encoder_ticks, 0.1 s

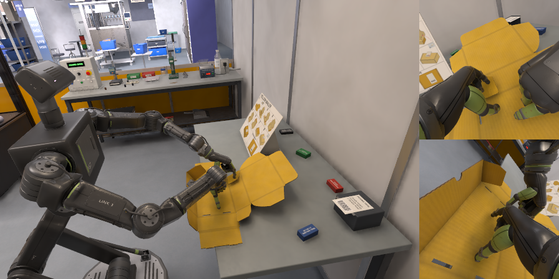R joints 57 17 -58 62 79 -66 -56, 566 -33 793, 9 -2 -100, 8 100 -1, 71, tips 15 -11 123, 16 107 123, 6 43 74, -10 40 66, -22 39 59. L joints 71 28 -89 76 45 -36 67, 636 59 821, 10 -33 -94, -99 9 -13, 38, tips 15 -10 125, 15 -83 126, 6 -43 74, -10 -40 66, -22 -39 60. Torso joints 388. Base. Camera 440 -845 1530, 12 87 -47, 98 -18 -8
2702,2236,1393,2757,2944,1296,1406,71,15,-11,123,16,107,123,6,43,74,-10,40,66,-22,39,59,2855,2367,1032,2911,2562,1633,2809,38,15,-10,125,15,-83,126,6,-43,74,-10,-40,66,-22,-39,60,388,0,0,2048

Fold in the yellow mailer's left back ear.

2700,2228,1379,2742,2931,1292,1407,69,15,-12,123,19,103,125,6,44,75,-10,40,66,-21,39,60,2874,2402,1043,2960,2577,1608,2805,39,15,-9,125,16,-84,125,6,-43,74,-10,-40,66,-21,-40,59,387,0,0,2048
